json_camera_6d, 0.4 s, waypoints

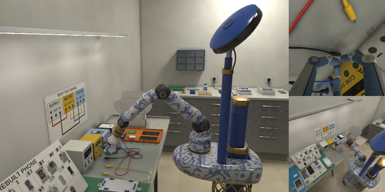R -242 388 1515, -43 88 22, -90 -41 -10, 9, tips 0 -2 132, 15 9 133, -15 9 133. Base. Camera 771, -2 -97 -24
{"arm": {"position": [-0.242, 0.388, 1.515], "rotation": [0.000, 0.246, -0.969, -0.904, -0.415, -0.105], "gripper": 0.009, "thumb": [0.000, -0.002, 0.132], "index": [0.015, 0.009, 0.133], "middle": [-0.015, 0.009, 0.133]}, "base": [0.000, 0.000, 0.000]}

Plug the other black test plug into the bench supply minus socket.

{"arm": {"position": [-0.242, 0.388, 1.515], "rotation": [0.000, 0.246, -0.969, -0.904, -0.415, -0.105], "gripper": 0.025, "thumb": [0.000, 0.027, 0.103], "index": [0.015, 0.009, 0.133], "middle": [-0.015, 0.010, 0.133]}, "base": [0.000, 0.000, 0.000]}
